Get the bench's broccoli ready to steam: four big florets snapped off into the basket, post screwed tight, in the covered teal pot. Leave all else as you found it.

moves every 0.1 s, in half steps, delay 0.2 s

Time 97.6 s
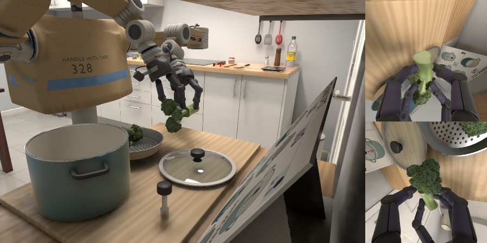C519 R497552436545588485442541570033t500475646i500524646e426467417 L509556445527568432571438467021t500517645i500479646e517505539

Rt500505500i500495500
Rt500505500i500495500
Rt500505500
Rt500505500i500495500
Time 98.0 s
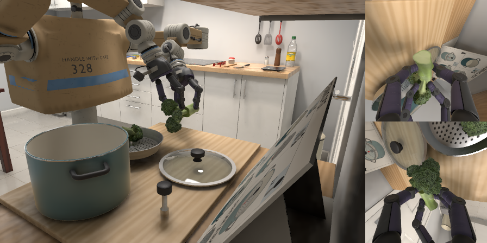C519 R497552436545588485442541570020t500482646i500518646e426467417 L509556445527568432571438467021t500517645i500479646e517505539

Rt500505500i500499500
Rt500502499i500496498
Rt500504497i500491496
Rt500506497i500487495
Rt500507497
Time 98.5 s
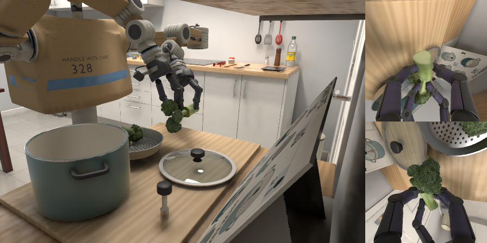C519 R498552436545588485442542570014t500486646i500516647e426467417 L509556445527568432571438467022t500517645i500479646e517505539

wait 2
R496498498i500490497
R494498498t500506498i500491497
R492498497
R490498497i500492497
